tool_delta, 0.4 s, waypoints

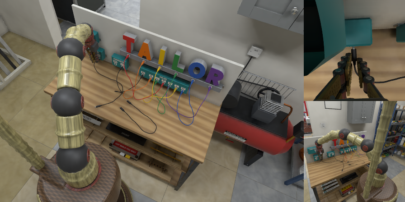R -300 1091 1088, 6 99 14, 91 1 -42, 11. Base. Camera 1164, 7 82 57, 100 -9 0

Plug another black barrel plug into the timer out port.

R507500498499505499489 B500500500
